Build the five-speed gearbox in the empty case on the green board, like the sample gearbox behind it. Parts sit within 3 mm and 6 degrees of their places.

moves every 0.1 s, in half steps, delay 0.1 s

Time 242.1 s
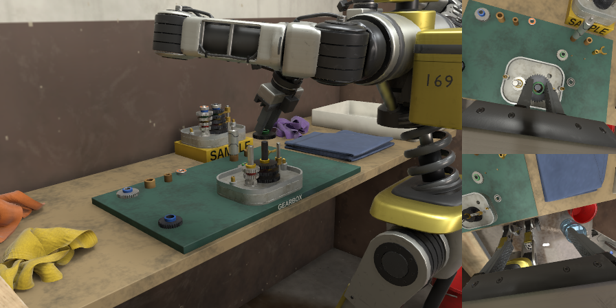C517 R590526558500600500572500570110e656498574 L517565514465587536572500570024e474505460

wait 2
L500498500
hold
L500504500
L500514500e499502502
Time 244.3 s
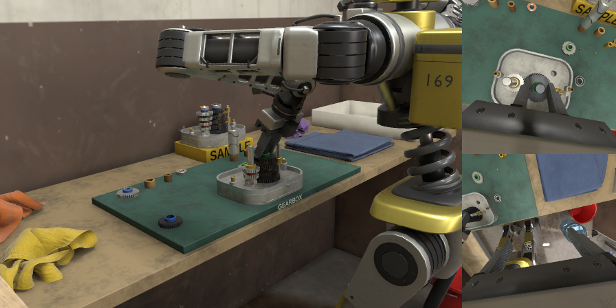C517 R590526558500600500572500570110e656498574 L518579514465587536572500570032e475513463

L500452500
L499444502
L495454518500500500508e501466498
L489478541e508478512
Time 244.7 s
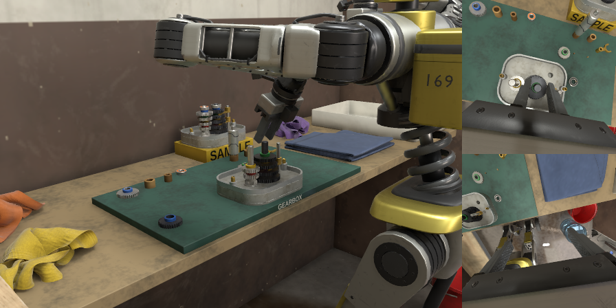C517 R590526558500600500572500570110e656498574 L517569515465587536572500570033e474509461

L483504566
L478526586
L475542595
L474550597
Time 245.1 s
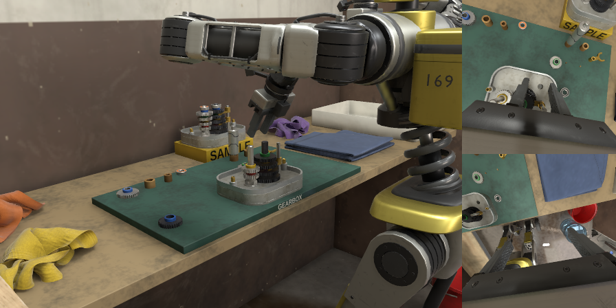C517 R590526558500600500572500570110e656498574 L513571530465587535571500570040e476507466

L475554595
L475558593
L478558581e531530542
L484556560
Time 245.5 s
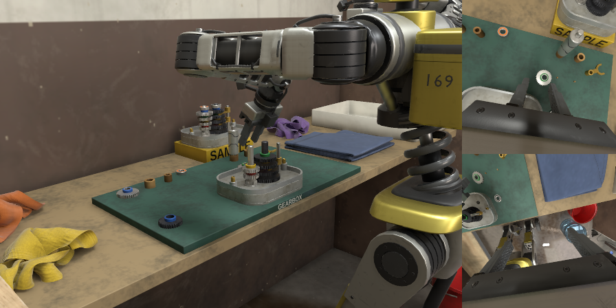C517 R590526558500600500572500570110e656498574 L508583550465587535571500570040e482515475

L490544537
L495528518
L500512506
hold
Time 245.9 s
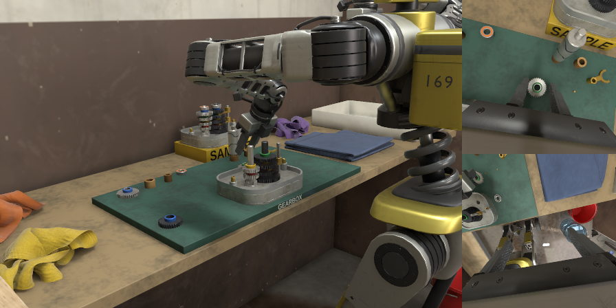C517 R590526558500600500572500570110e656498574 L506590556465587536572500570040e487520480

hold
hold
L500514500
L500528500
L500538500
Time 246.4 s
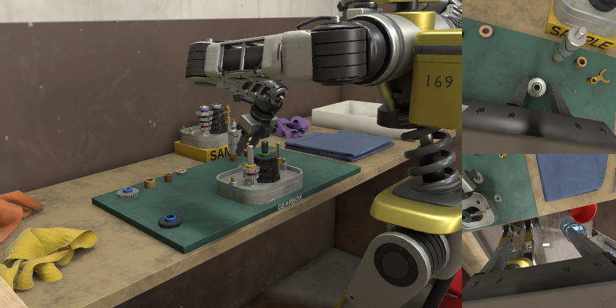C517 R590526558500600500572500570110e656498574 L506592557465587536572500570040e487521481

L500538500
L502528501
L502516501
hold
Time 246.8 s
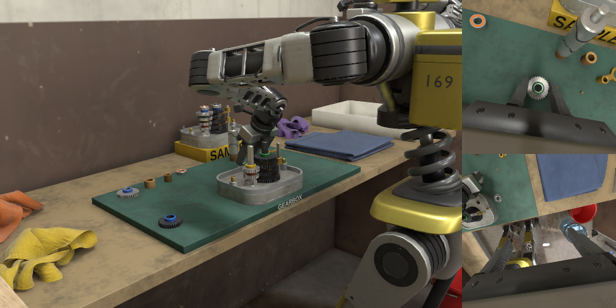C517 R590526558500600500572500570110e656498574 L506598557465587536572500570040e488525481

hold
hold
L498500499500500500460
hold
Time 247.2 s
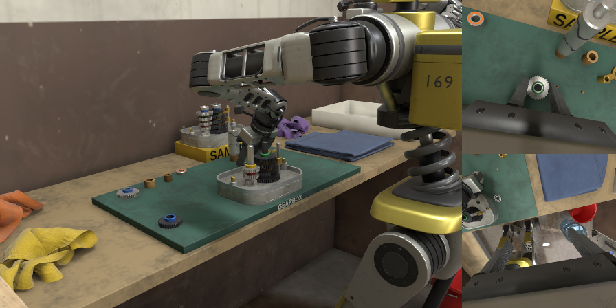C517 R590526558500600500572500570110e656498574 L507600557465587536572500570040e488526481

hold
hold
L500492500
L500478500
L501456496
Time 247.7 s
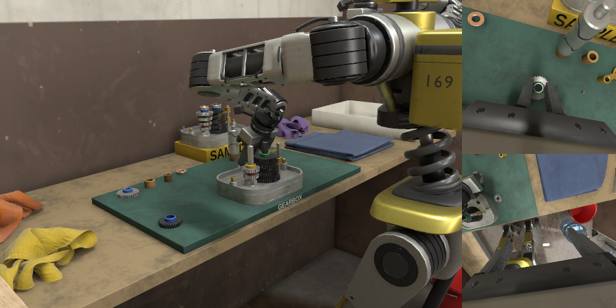C517 R590526558500600500572500570110e656498574 L507600557465587536572500570024e488526481

L501436487500498500500
L501424470500494500500
L501420451500490500500e477452476
L503426437500486500500e473452470
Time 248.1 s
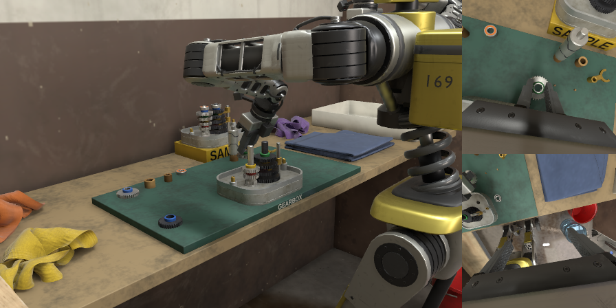C517 R590526558500600500572500570110e656498574 L507587553464587535570500571024e485519479

L503436424500482500500e475456465
L503448413498480499500
L501456408500480500500
L501462406500482500500
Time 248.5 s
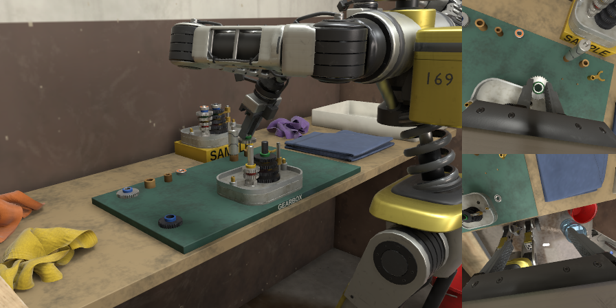C517 R590526558500600500572500570110e656498574 L507573538461587531562500579024e479510471

L502466405498482499500
L502470405498484499500
L501476406499488502500
L503488420499492502500
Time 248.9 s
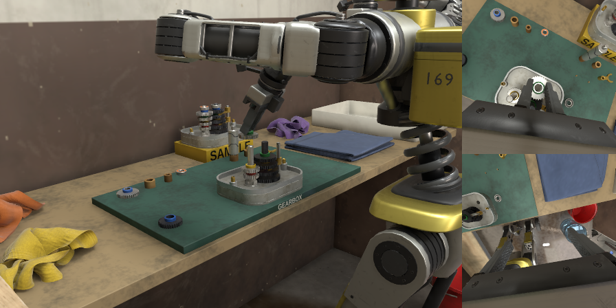C517 R590526558500600500572500570110e656498574 L507566518457587526552500586024e474506461

L503502441498494499500e490496470
L501508464
L499508485
hold
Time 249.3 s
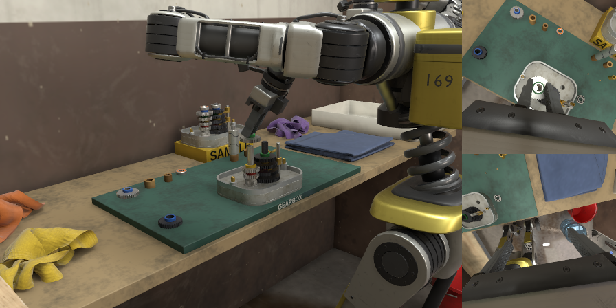C517 R590526558500600500572500570110e656498574 L508565505456587524548500588024e472505454

L500504500
hold
L502500501
hold
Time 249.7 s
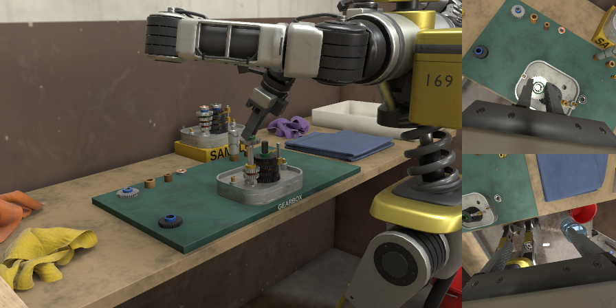C517 R590526558500600500572500570110e656498574 L508566505456587524548500588024e472506454

L500502500
L500510500
L500518500
L502522501
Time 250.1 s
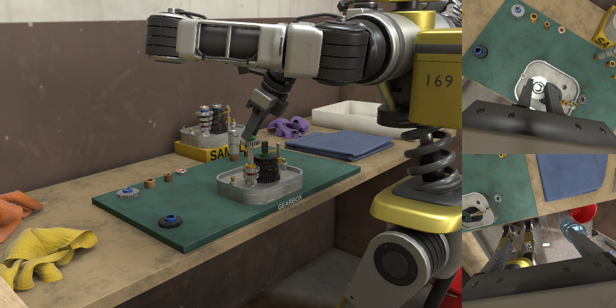C517 R590526558500600500572500570110e656498574 L508567505456587524548500588024e472506454

L500530500
L500540500
L500540500
L502530501
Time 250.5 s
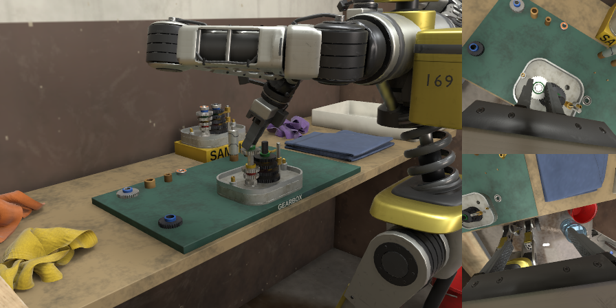C517 R590526558500600500572500570110e656498574 L508573505456587524548500588024e472511455

L503520499
L500516500
L500512500
hold
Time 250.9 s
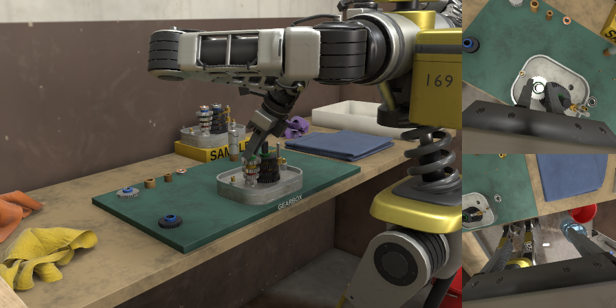C517 R590526558500600500572500570110e656498574 L508578505456587524548500588024e472514456

hold
hold
L500500500500500500510
L500500500500500500508
hold
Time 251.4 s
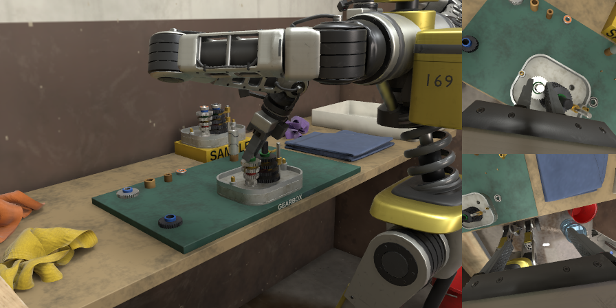C517 R590526558500600500572500570110e656498574 L508579505456587524548500588033e472515456

hold
L500488500e499488502
L500468500e501476498
L500452500e501470496
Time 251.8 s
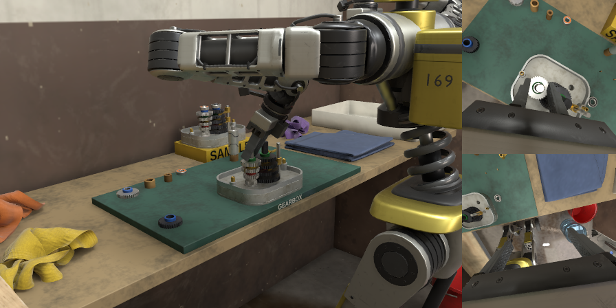C517 R590526558500600500572500570110e656498574 L508578505456587524548500588032e472514456

L501446503e500464496
L503454520500502500500
L509472548500506500500
L516492577500512500500
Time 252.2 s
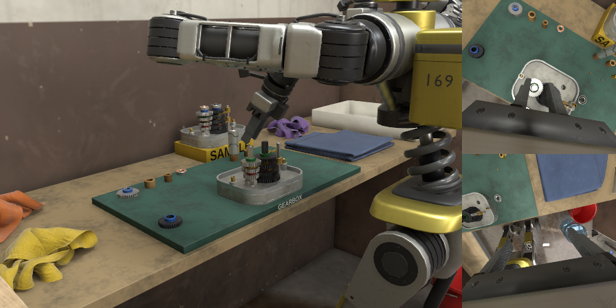C517 R590526558500600500572500570110e656498574 L508568508456587524549500587032e472507456

L519506597500520500503
L520516604500528500500
L520520604502534501500
L518522599502538501500e522506538
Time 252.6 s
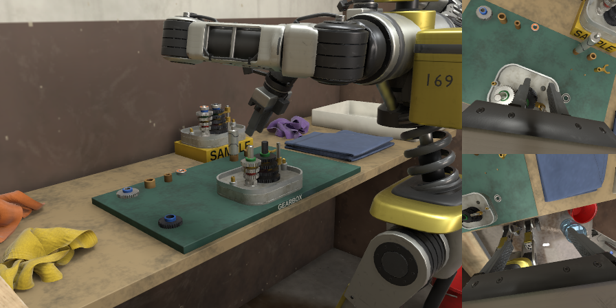C517 R590526558500600500572500570110e656498574 L513569528461587530562501578035e477508467

L518522593502540501500
L518522588500540500500
L517524586500540500500
L517524584501540498500
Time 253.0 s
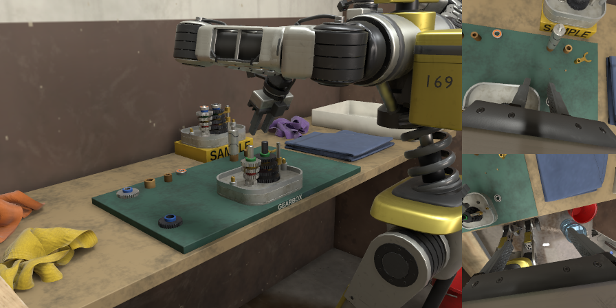C517 R590526558500600500572500570110e656498574 L516573545469587539579501561035e482510475

L517524586503540499500
L517526590502540501500
L519530595502540501500
L521534598500536500500
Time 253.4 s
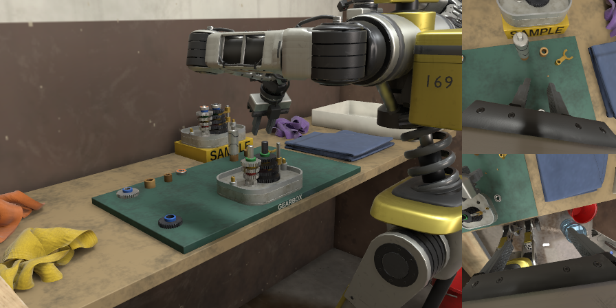C517 R590526558500600500572500570110e656498574 L520579566483587547595500533035e487514482

L520538600500530500500
L519538591502522501500
L515538574502514501500
L509532548502508501500
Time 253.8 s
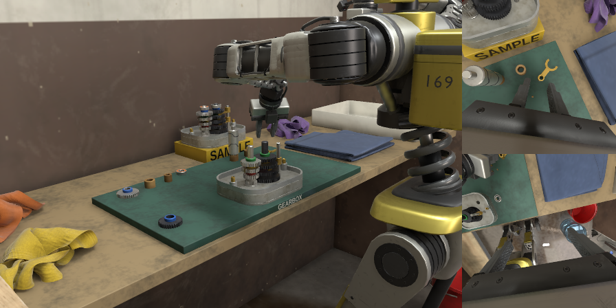C517 R590526559500600500572500570110e656498574 L524587586493587549599500514035e500522492

L504522523
L500512506
hold
hold
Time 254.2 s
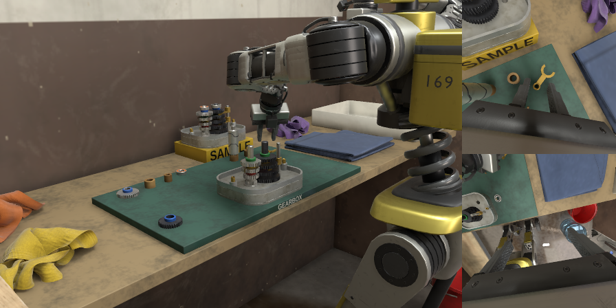C517 R590526558500600500572500570110e656498574 L525591590494587550599501512035e507526496

hold
L499516502500504500500
L497530501500508500500
L499542502498508499500
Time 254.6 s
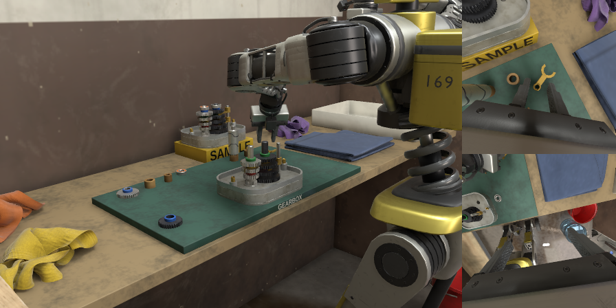C517 R590526558500600500572500570110e656498574 L525593591495586550600501510035e507527496

L499542502500506500500
L499532502
L497518501
L500508500
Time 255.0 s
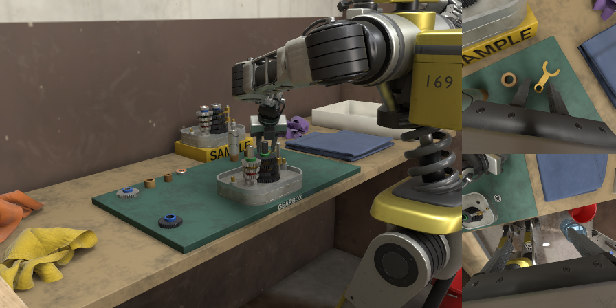C517 R590526558500600500572500570110e656498574 L525600591497586550600500506035e510532496

hold
hold
hold
L500500500500500500465
hold
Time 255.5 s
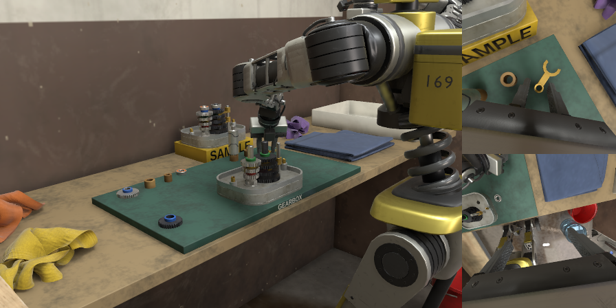C517 R590526558500600500572500570110e656498574 L525601591497586550600501506035e510533496

hold
hold
L500494500
L500484500
L500480500
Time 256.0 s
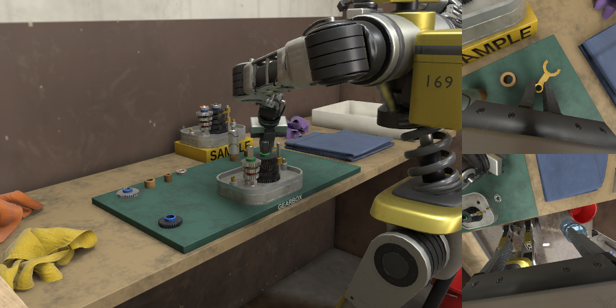C517 R590526558500600500572500570110e656498574 L525601591497586550600501506016e510532496

hold
hold
L500502500501502498500
hold
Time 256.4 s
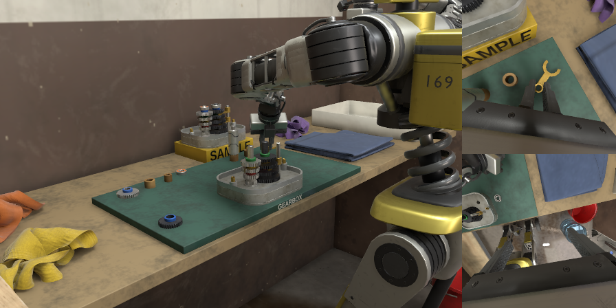C517 R590526558500600500572500570110e656498574 L525598591497587550600501506016e509531496

L500500500500500500500
L502500501
hold
hold
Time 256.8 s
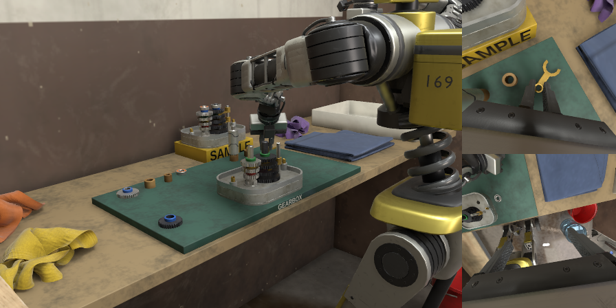C517 R590526558500600500572500570110e656498574 L525598591497586550600500505016e509531496

L500502500
L500504500
L500506500
L500508500
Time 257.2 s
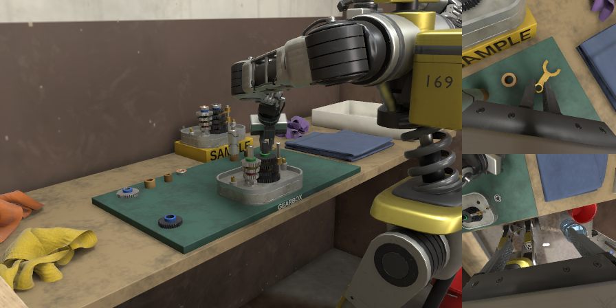C517 R590526558500600500572500570110e656498574 L525599591497586550600500506016e509531496

L500508500
L500508500
L500506500
hold
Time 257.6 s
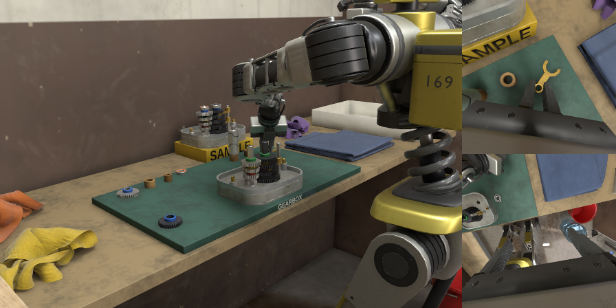C517 R590526558500600500572500570110e656498574 L525600591497587550600500505016e510532496

hold
hold
L500500500500500500518
hold
hold
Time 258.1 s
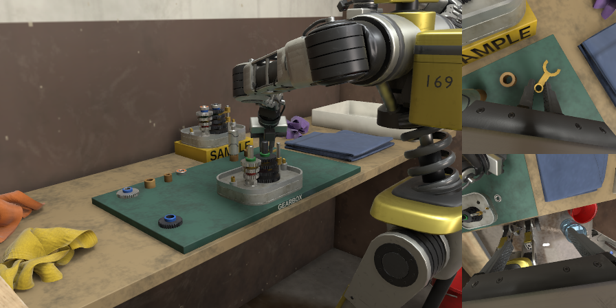C517 R590526558500600500572500570110e656498574 L525601591497586550600500505033e510533496

hold
L500492500
L500478500
L498464499
L501458498
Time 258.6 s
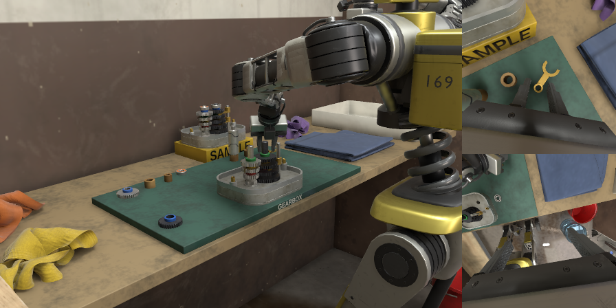C517 R590526558500600500572500570110e656498574 L525599591497586550600500505034e510531496

L500462500
L500476500
L500488500
L500496500498498499500
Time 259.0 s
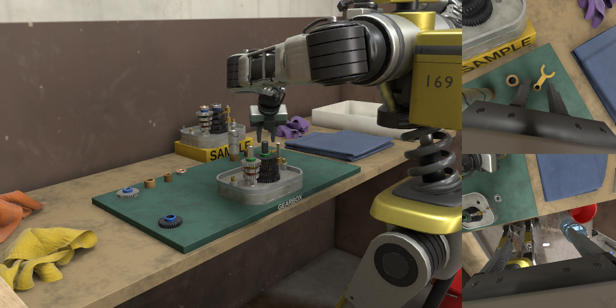C517 R590526558500600500572500570110e656498574 L525592591497586550600500505034e507527496

L500498500
L500500500500500500500
hold
hold
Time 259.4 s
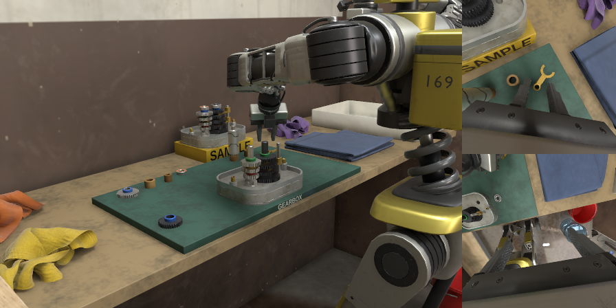C517 R590526558500600500572500570110e656498574 L525591591497587550600500506034e507527496

hold
L500516500500502500500
L499530502
L501540503500502500500
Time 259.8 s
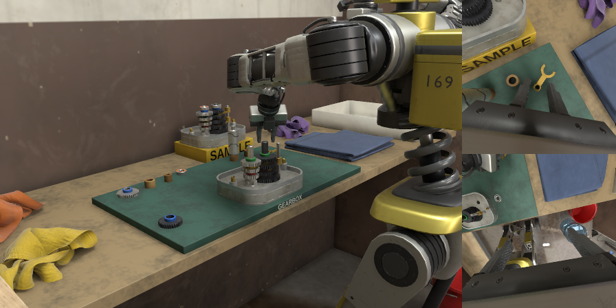C517 R590526558500600500572500570110e656498574 L525593591497587550600500505034e507528496

L502540501
L503532499500502500500
L500520500
hold
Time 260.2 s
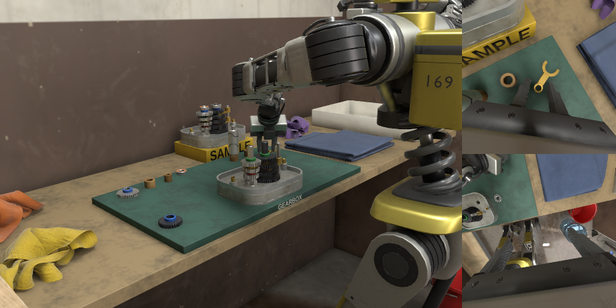C517 R590526558500600500572500570110e656498574 L525600591498587550600500504034e510532496

hold
hold
L500500500500500500466
hold
hold
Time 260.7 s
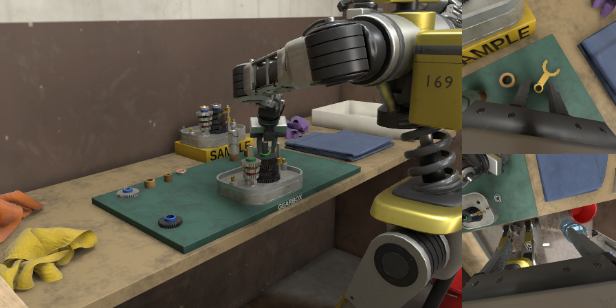C517 R590526558500600500572500570110e656498574 L525601591498587550600500504019e510533496

hold
L500494500
L500486500
L497482501
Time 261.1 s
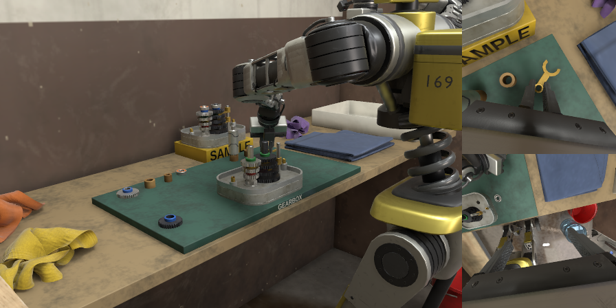C517 R590526558500600500572500570110e656498574 L525600591498587550600500504016e510533496

L498488499
hold
L500500500
L500502500
hold
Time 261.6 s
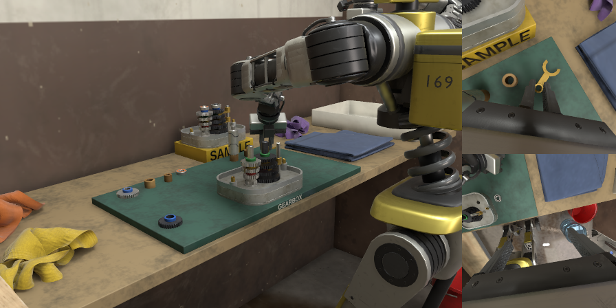C517 R590526558500600500572500570110e656498574 L525598591498587550600500504016e509531496

hold
hold
L500502500
L500506500
L500508500
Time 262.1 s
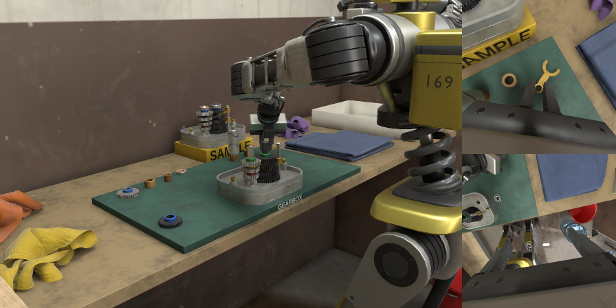C517 R590526558500600500572500570110e656498574 L525599591498587550600500504016e509532496

L502508501
L499508502
L499508502
L500506500
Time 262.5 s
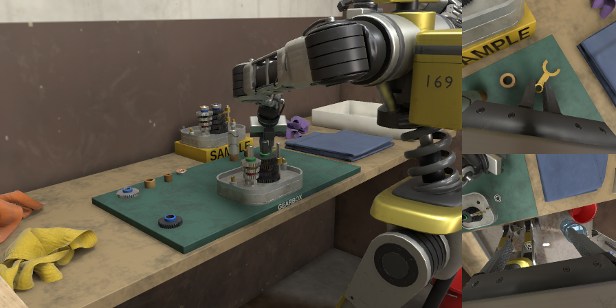C517 R590526558500600500572500570110e656498574 L525600591498587550600500504016e510533496

hold
hold
L500502500500500500518
hold
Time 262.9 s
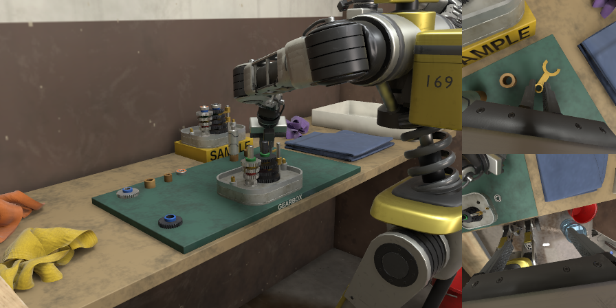C517 R590526558500600500572500570110e656498574 L525601591498587550600500504017e511533496

L500500500
hold
L500490500
L500474500
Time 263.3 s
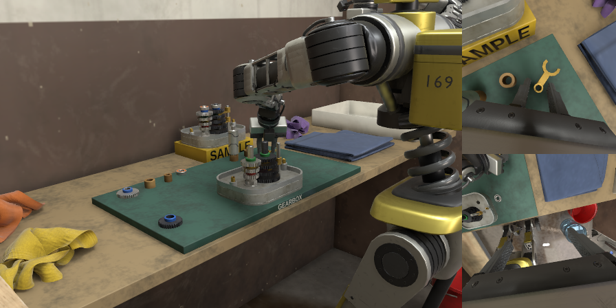C517 R590526558500600500572500570110e656498574 L525601591498587550600500504034e511533496

L500460500
L498456499
L498462499
L500476500e494480500
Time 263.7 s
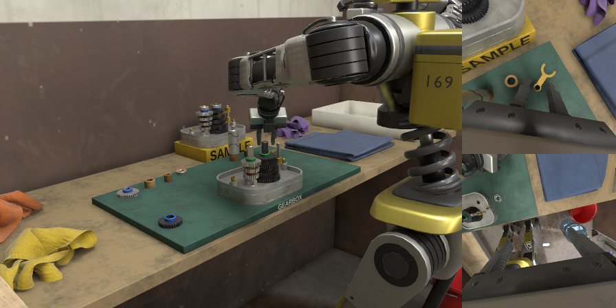C517 R590526558500600500572500570110e656498574 L525594591498587550600500504034e508529496

L500490500e499488502
hold
hold
hold
